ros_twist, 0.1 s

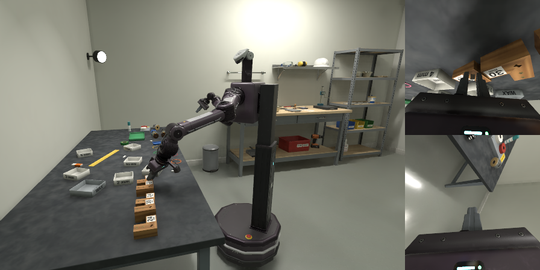R 651 -329 1049, 68 10 -73, 73 -3 68, 0. L 257 778 890, 57 2 -82, -2 100 1, 16. Base. Camera -453 1518 1359, 48 -84 -25, -87 -49 0

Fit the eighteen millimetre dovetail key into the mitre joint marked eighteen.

right_twist: {linear: {x: 0.000, y: 0.000, z: 0.000}, angular: {x: 0.00, y: 0.00, z: 0.00}}
right_gripper: {position: 0.000}
left_twist: {linear: {x: 0.000, y: 0.003, z: 0.032}, angular: {x: 0.00, y: 0.00, z: 0.00}}
left_gripper: {position: 0.024}
cmd_vel: {linear: {x: 0.000, y: 0.000}, angular: {z: 0.00}}
